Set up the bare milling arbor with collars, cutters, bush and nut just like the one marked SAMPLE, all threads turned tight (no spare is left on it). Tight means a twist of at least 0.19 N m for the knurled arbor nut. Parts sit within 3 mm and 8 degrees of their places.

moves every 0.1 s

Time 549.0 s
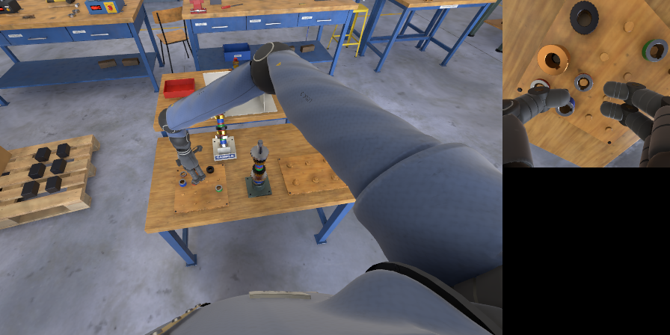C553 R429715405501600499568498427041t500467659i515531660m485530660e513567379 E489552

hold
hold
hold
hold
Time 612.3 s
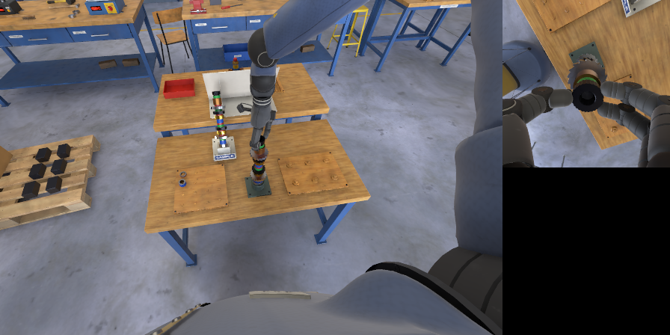C553 R508649401500600500533500594032t500472658i515527660m485526659e584490370 E489552

R499499499500505500500t500513494m500491496
R498498499500523500500t500513495i500489496m500490497e512515504
R498498499500540500500t500511496i500490497m500492497
R499498500500547500500t500508497i500492498m500494498
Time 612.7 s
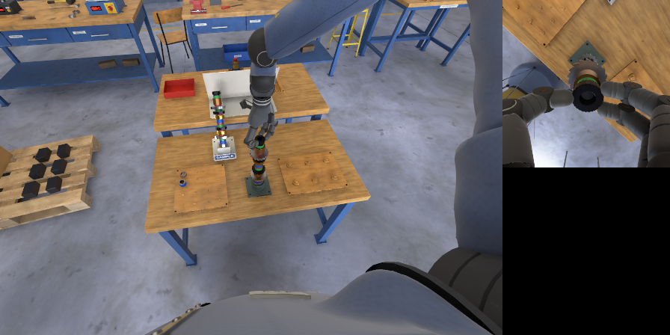C553 R508649401500600500562500578032t500472658i515527660m485526659e588494371 E489552

R499499500500549500500i500492497m500493497
R499499500500549500500t500509496e511516503
R499499500500548500500t500508496i500493497m500494498
R499499500500548500500
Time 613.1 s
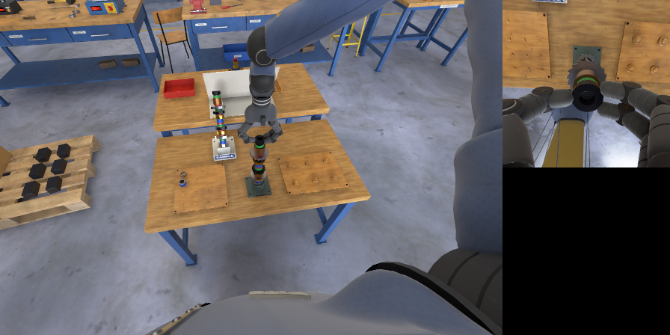C553 R508649401500600500600500506032t500472658i515526660m485526660e592500373 E489552

R500499500500548500500t500507497i500494497m500495498e510515503
R500499500500549500500
R500499500500548500500i500495498m500496498e510515502
R500499500500548501500
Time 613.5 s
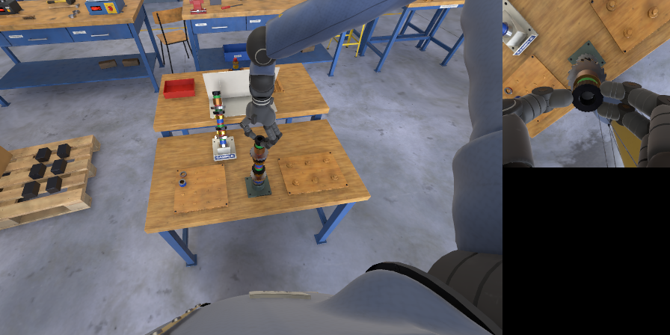C553 R508649401500600500577500436032t500472658i515527660m485526659e596507374 E489552

R501499499500549501500e510515501
R501499499499549500500i500494498m500495498
R501499499499548500500
R501499498500548500500e508513501
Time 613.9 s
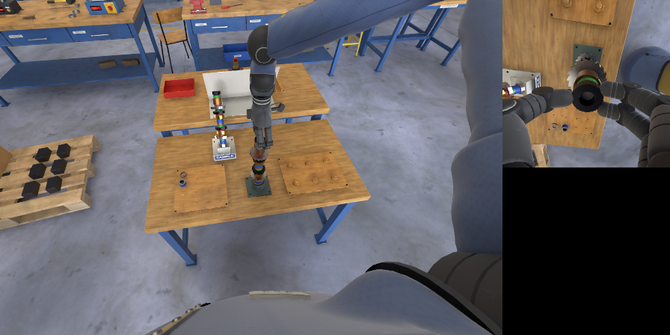C553 R508649401500600500513500401032t500472658i515526660m485526660e600513374 E489552

R501499498500548500500
R500499498500547500500
R500499497500546500500e505512501
R500498497500546500500
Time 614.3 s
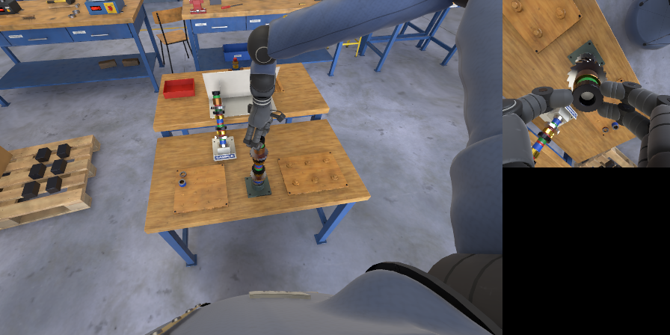C553 R508650401500600500451500413032t500472658i515526660m485526660e602517374 E489552

R500499497500546500500
R499499497500545500500e505512501
R499498497500546500500
R499499497500546500500e504512501
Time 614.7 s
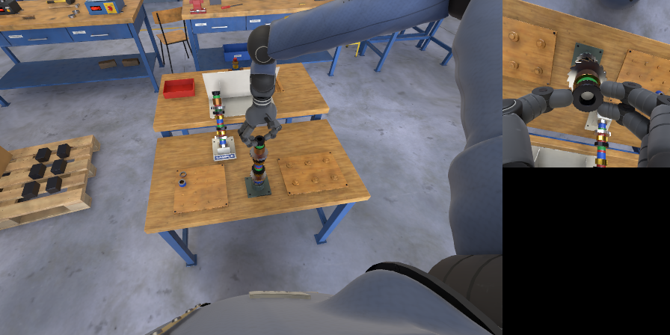C553 R508650401500600500403500475032t500472658i515527660m485526660e604522374 E489552

R499499497499546500500
R498498497499546500500e503512501
R498498497500546500500
R498499497500546500500e504509500
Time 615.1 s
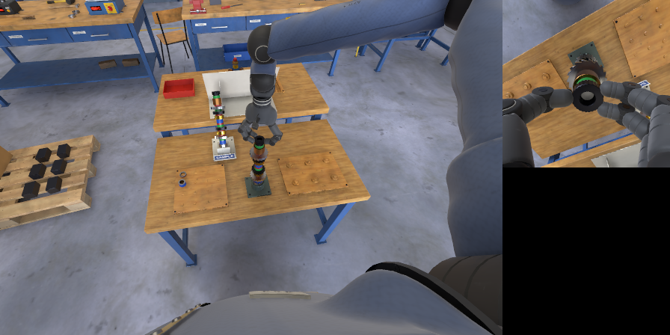C553 R508650401500600500410500545032t500472658i515527660m485526660e606527375 E489552

R497499498500546500500
R497498498500546500500
R497498498500546500500e502512501
R497499498500546500500t500506498i500495498
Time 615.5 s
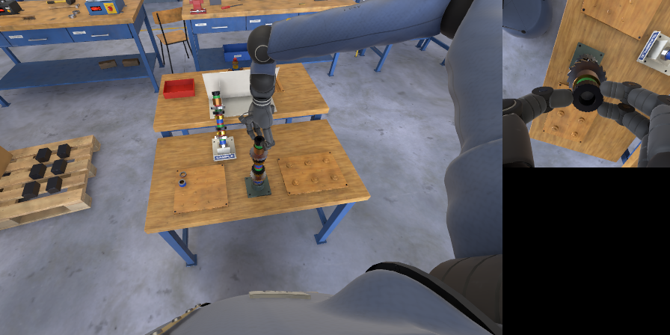C553 R508650400500600500461500592032t500472658i515526660m485526660e607532375 E489552

R497498499500534500500t500503499i500498499m500498499e501504500
R497497499500515500500t500499500i500501500m500501500e497494500
Rt500499500i500502500m500502500
Rt500497500i500503500m500503500
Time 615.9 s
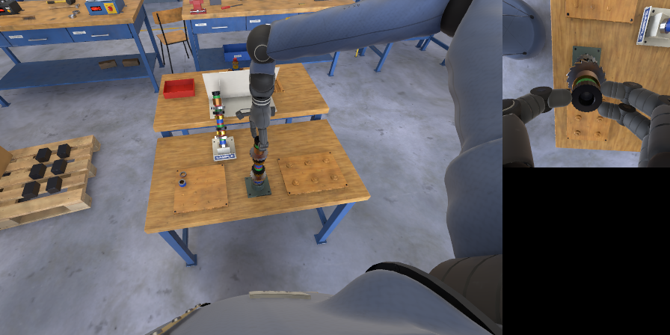C553 R508650401500600500483500599035t500470659i515528660m485527660e606530375 E489552

Rt500497500i500504500m500504500
Rt500497500i500504500
hold
R500499498500498500500m500502500
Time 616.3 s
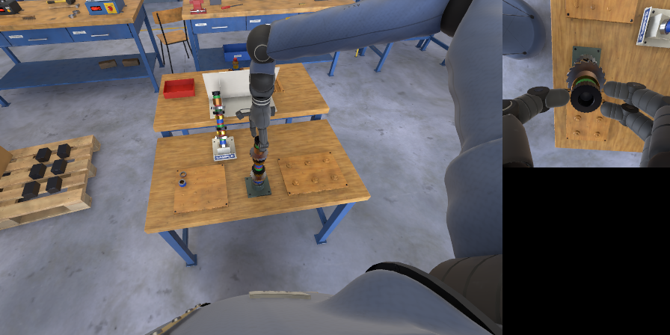C553 R508650401500600500482500598042t500467659i515532660m485531660e606530375 E489552

R500499498500484500500
R499499498500465500500e500492499
R499498498500455500500
R499498498501453500500
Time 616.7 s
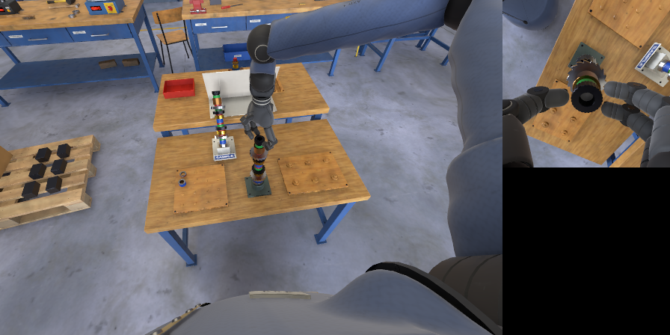C553 R508649400500600500441500581043t500466659i515532660m485532660e605527375 E489552

R500499499501454500500e499492499
R500499499500454499500
R500499499500454499500
R499498500500454500500e499490499
